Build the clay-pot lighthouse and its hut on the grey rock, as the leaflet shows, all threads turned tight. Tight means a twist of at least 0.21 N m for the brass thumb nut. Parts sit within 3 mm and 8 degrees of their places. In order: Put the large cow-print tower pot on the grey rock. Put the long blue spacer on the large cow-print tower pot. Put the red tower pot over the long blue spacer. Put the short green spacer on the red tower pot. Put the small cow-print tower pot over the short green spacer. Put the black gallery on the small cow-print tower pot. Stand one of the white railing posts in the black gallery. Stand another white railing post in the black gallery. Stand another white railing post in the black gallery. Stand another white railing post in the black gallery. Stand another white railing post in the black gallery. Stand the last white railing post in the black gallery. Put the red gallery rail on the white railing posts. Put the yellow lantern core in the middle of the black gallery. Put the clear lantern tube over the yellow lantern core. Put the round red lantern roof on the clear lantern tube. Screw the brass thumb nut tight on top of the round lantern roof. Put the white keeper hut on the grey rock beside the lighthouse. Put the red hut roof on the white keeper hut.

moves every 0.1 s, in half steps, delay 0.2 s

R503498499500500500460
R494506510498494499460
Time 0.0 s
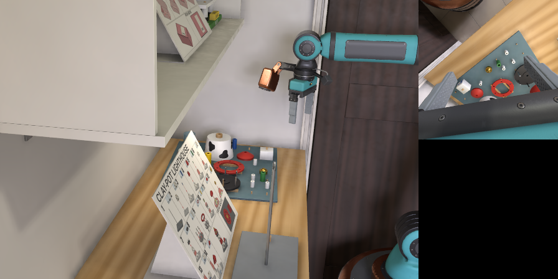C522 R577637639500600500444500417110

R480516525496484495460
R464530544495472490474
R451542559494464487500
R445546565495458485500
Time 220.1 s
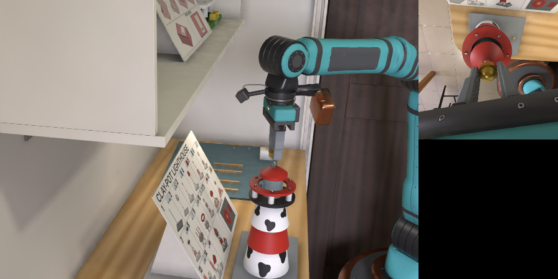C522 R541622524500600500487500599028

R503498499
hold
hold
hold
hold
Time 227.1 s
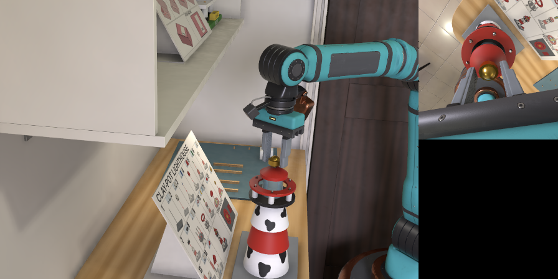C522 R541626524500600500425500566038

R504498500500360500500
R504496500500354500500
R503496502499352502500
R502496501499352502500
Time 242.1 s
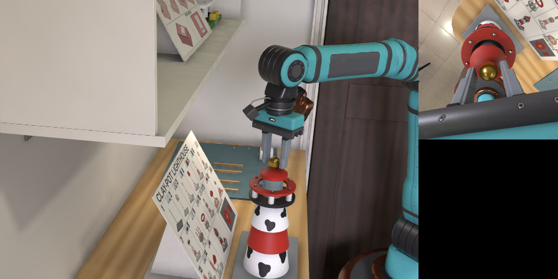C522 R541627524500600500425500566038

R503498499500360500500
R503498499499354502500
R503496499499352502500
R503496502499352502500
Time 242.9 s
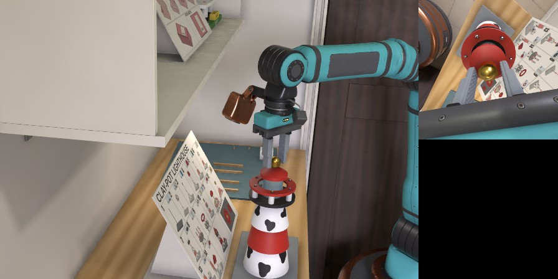C522 R541627524500600500427500432038

R503496499500352500500
R503496502499350502500
R503496502499350502500
R503498502500352500500
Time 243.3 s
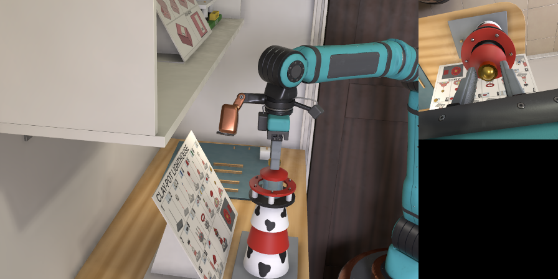C522 R541627524500600501500501400038

R502498501500352500500
R503498499500352500500
R503496499500352500500
R504496500500352500500
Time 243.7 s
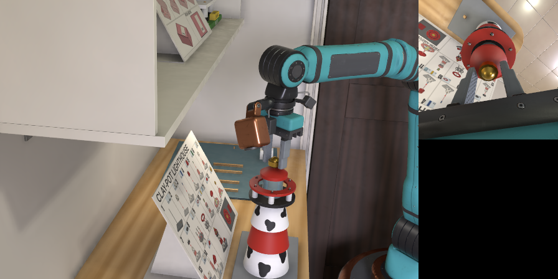C522 R541627524500600500574501432038

R502498501500352500500
R502498501500352500500
R502498501501350498500
R504496500501350498500
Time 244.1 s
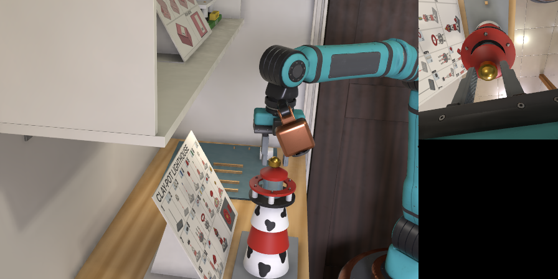C522 R541627524499600500600501508038

R504496500501352498500
R503496499500352500500
R502498501500352500500
R502498501500352500500
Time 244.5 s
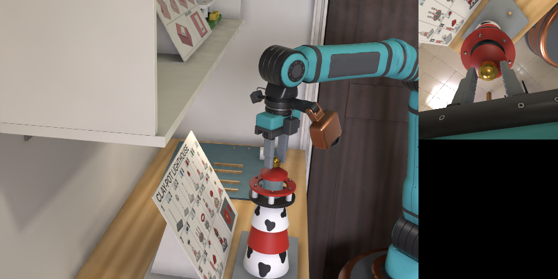C522 R541627524500600500562500579038

R502498501500358500500
R503498499502396501500
hold
hold
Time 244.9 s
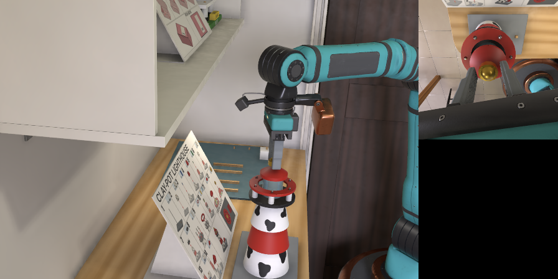C522 R541627524500600499487501599038

R503496502500494500462
R503496502
hold
hold
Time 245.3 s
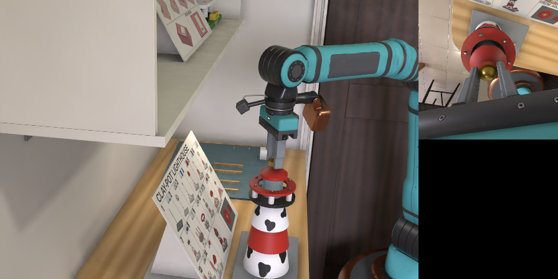C522 R541627524500600500470500595028

R504496500500508500500
R504496500500546500500
R504496500500590500500
R504496500500624500500
R504496500500640500500
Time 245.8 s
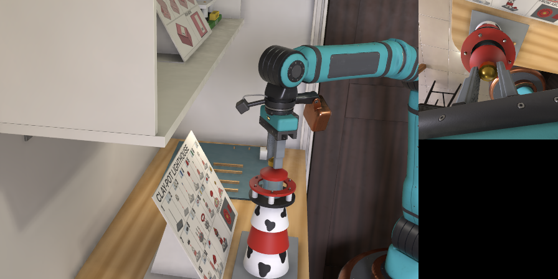C522 R541627524500600500476500597028

R504496500500646500500
R504496500500648500500
R504496500500648500500
R504496500500648500500
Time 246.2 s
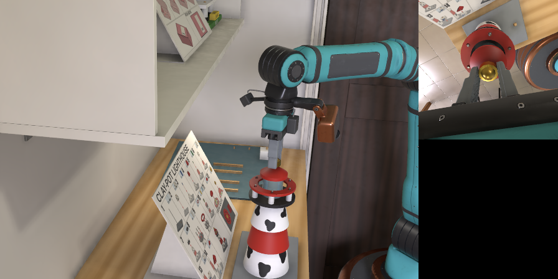C522 R541627524500600500546500589028

R503496499500648500500
R503496499500648500500
R503496499499648502500
R503496499499650502500
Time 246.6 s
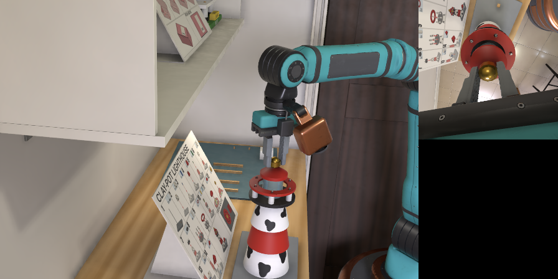C522 R541627524500600500596500527028

R503496499499650502500
R503496499499650502500
R503496499499648502500
R503496499499648502500
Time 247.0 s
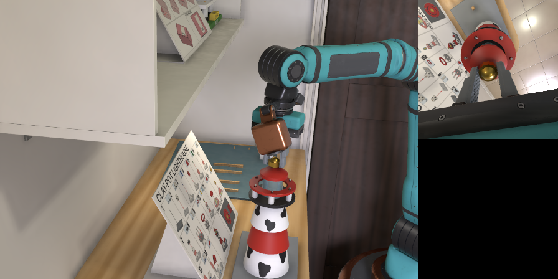C522 R541627524500600500585500448028

R503496499500648500500
R503496499500648500500
R502496501500648500500
R502496501500648500500
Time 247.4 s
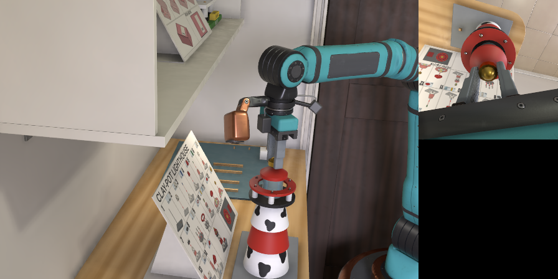C522 R541627524500600500520500402028

R502496501500650500500
R502496501500650500500
R502496501500650500500
R502496501500648500500
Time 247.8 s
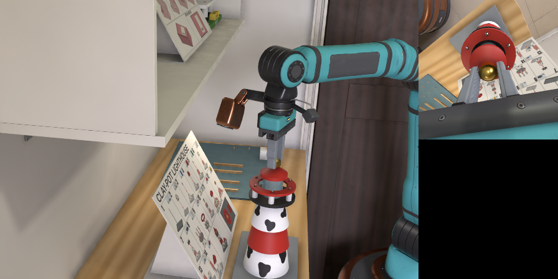C522 R541627524500600500442500419028

R502496501500648500500
R502496501500648500500
R503496502500648500500
R503496502500642500500
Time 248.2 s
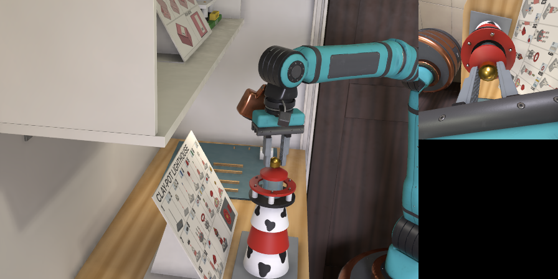C522 R541627524500600500401500488028

R503496502500604500500
hold
hold
hold
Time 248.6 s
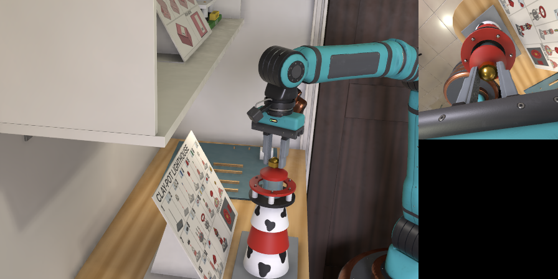C522 R541627524500600500420500560028

R503496502500502500500
hold
hold
R503496502500500500510
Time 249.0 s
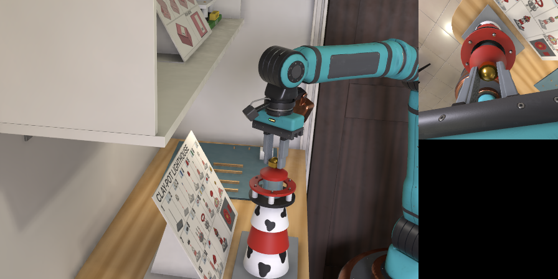C522 R541627524500600500427500568028

hold
hold
R503498499
R503498499500492500500
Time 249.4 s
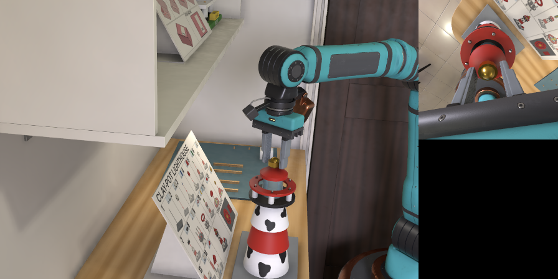C522 R541627524500600500427500568038

R503498499500456500500
R503498499500414500500
R503498499500380500500
R503498499500364500500
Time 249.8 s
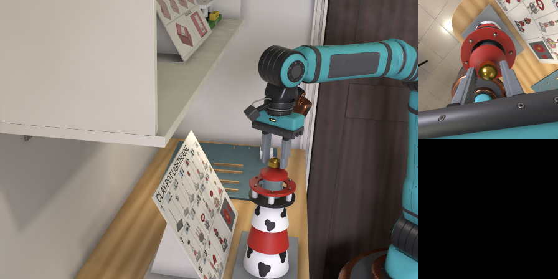C522 R541627524500600500419500559038

R503496499500360500500
R503496502499358502500
R503496502499358502500
R503498502499358502500
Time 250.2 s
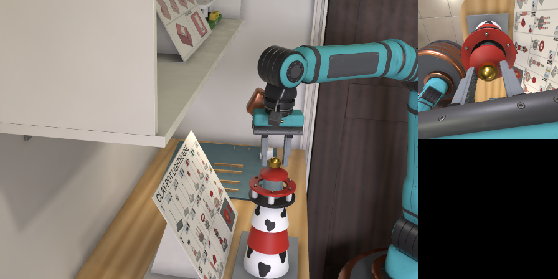C522 R541627524501600500400501490038

R503498499501360503500
R503498499501360503500
R503496499500358500500
R503496502500358500500
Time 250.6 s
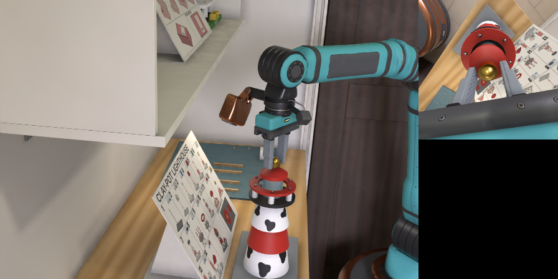C522 R541627524500600500436500423038

R503498502500358500500
R503498502500358500500
R504496500500358500500
R503496499500366500500
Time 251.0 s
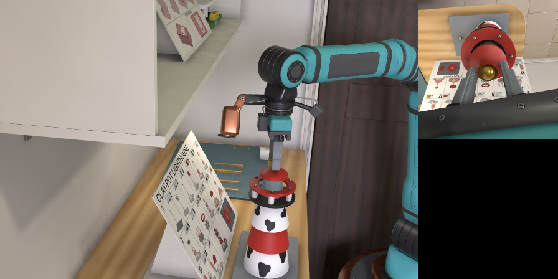C522 R541627524500600500510500400038

R503498499500402500500
R502498501
hold
R502496501498494499462
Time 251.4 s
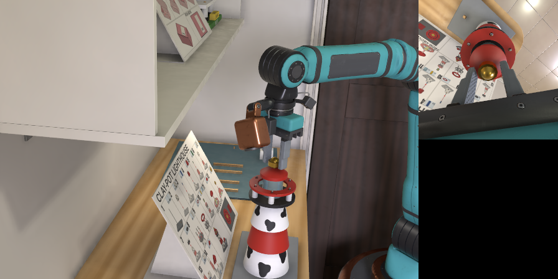C522 R541627524500600501570500428038

hold
hold
hold
R504496500499506502500
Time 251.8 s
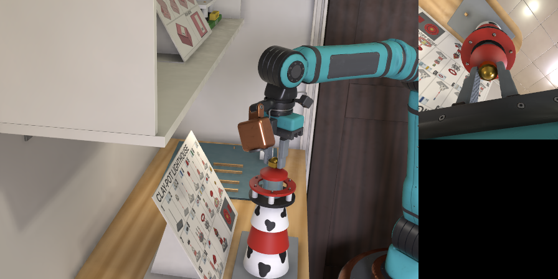C522 R541627524500600500573500432028

R504498500499546502500
R504498500500590500500
R504498500500624500500
R504498500500640500500
R504498500500646500500
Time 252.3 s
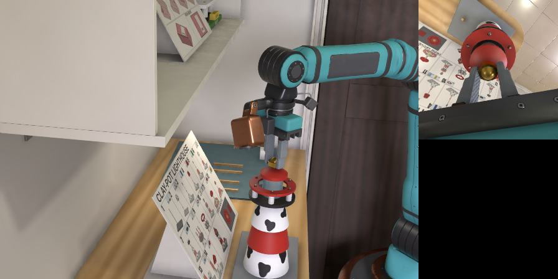C522 R541627524500600500552500414028

R504498500500650500500
R504498500500650500500
R504498500500646500500
R503498499500620500500
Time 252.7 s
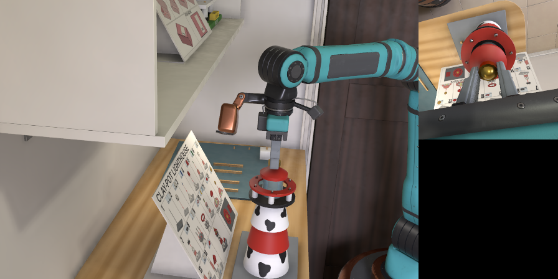C522 R541627524500600500474500403028

R503498499500590500500
R503498499500566500500
R503498499500554500500
R503498499500550500500
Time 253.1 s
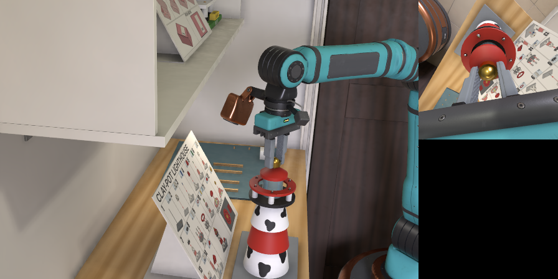C522 R541627524500600500422500438028

R503498499500550500500
R503498499500550500500
R503498499500550500500
R503498499500550500500
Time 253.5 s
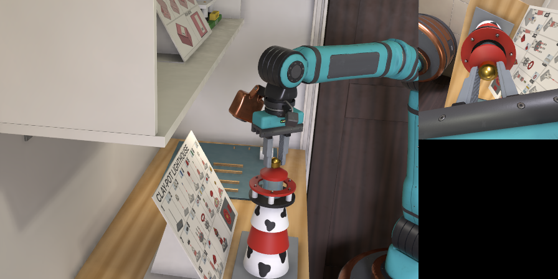C522 R541627524500600500408500462028

R503498499500550500500
R503498499500550500500
R503498499500548500500
R503498499500540500500
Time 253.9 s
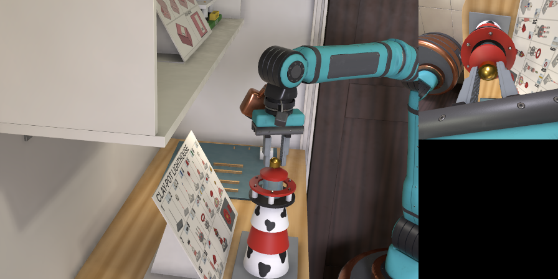C522 R541627524500600500401500488028

R503498499500530500500
R503498499500522500500
R503498499500518500500
R503498499500518500500
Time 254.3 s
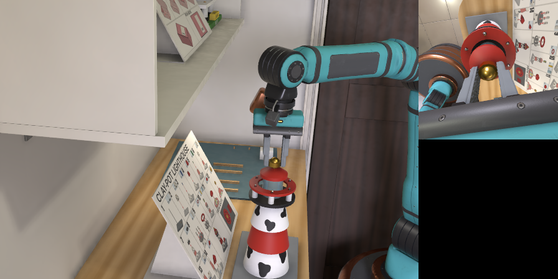C522 R541627524500600500400500509028

R503498499500518500500
R503498499500496500500
hold
hold
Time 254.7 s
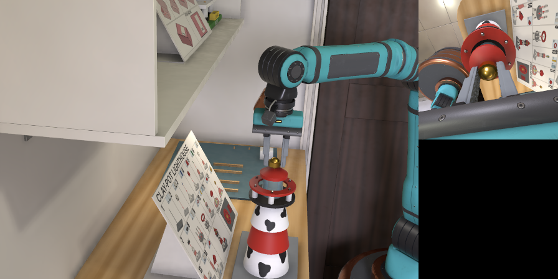C522 R541627524500600500401500517028

hold
hold
R502498501500508500500
R502498501500518500500
R503498499500520500500
